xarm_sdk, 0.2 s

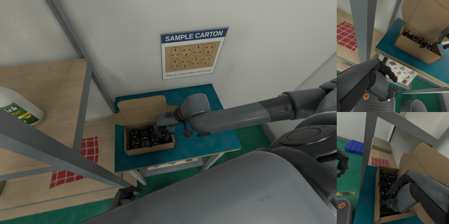R 363 -98 915, -15 11 -98, 65 76 -2, 4, tips 17 32 124, 25 61 125, 6 44 75, -13 40 67. L 189 68 819, -6 -83 -55, -85 -24 47, 4, tips 17 -32 123, 25 -61 125, 6 -44 75, -13 -40 67. Base. Head -21 57. Camera 115 -25 1492, 51 -19 -84, -35 -94 0
right.set_servo_cartesian([362.5, -98.2, 914.8, -179.1, -10.9, 139.2])
right.set_gripper_position(36)
right.move_thumb(16.6, 31.9, 123.6)
right.move_index(24.8, 61.1, 125.3)
right.move_middle(5.6, 43.8, 74.7)
right.move_ring(-13.1, 40.2, 66.6)
left.set_servo_cartesian([188.7, 67.7, 818.8, 139.6, -43.9, -43.5])
left.set_gripper_position(35)
left.move_thumb(16.5, -32.1, 123.5)
left.move_index(24.8, -61.1, 124.8)
left.move_middle(5.6, -44.0, 75.1)
left.move_ring(-13.1, -40.2, 67.0)
base.move(0.0, 0.0, 0.0)
head.move(-20.7, 57.2)

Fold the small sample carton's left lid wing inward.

right.set_servo_cartesian([362.5, -97.8, 916.7, -178.8, -10.9, 139.1])
right.set_gripper_position(37)
right.move_thumb(16.5, 32.0, 123.6)
right.move_index(25.2, 61.8, 125.4)
right.move_middle(5.6, 43.6, 74.3)
right.move_ring(-13.2, 40.3, 66.2)
left.set_servo_cartesian([188.8, 67.7, 818.8, 139.7, -43.9, -43.5])
left.set_gripper_position(39)
left.move_thumb(17.0, -31.4, 124.2)
left.move_index(24.6, -61.3, 124.8)
left.move_middle(5.6, -44.5, 74.9)
left.move_ring(-13.1, -40.2, 67.4)
head.move(-20.6, 57.2)
